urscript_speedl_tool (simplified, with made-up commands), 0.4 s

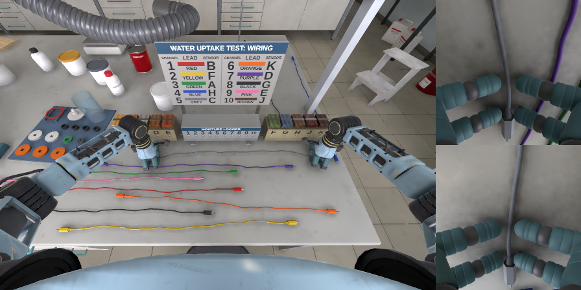R 409 652 361, 0 100 0, 24 0 97, 11, tips 19 -13 107, 19 13 107, -19 13 108, -19 -12 107. L -270 652 355, 0 100 0, 18 0 -98, 12, tips 19 14 108, 19 -14 108, -19 -14 107, -19 13 108. Base. Head 0 56. Camera 643, 0 83 56, 100 0 0

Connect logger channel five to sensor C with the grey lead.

right: speedl(in_tool([0.000, -0.001, -0.001, 0.00, 0.00, 0.00]), a=5)
right: rq_move(245)
right: set_thumb([0.000, 0.011, 0.001])
right: set_index([0.000, -0.011, 0.002])
right: set_middle([0.000, -0.014, 0.001])
right: set_ring([0.000, 0.013, 0.002])
left: speedl(in_tool([0.000, 0.000, 0.000, 0.00, 0.00, 0.00]), a=5)
left: rq_move(246)
left: set_thumb([0.000, -0.012, 0.001])
left: set_index([0.000, 0.013, 0.000])
left: set_middle([0.000, 0.010, 0.000])
left: set_ring([0.000, -0.013, -0.001])
set_base([0.000, 0.000, 0.000])
set_head([0.00, 0.00])
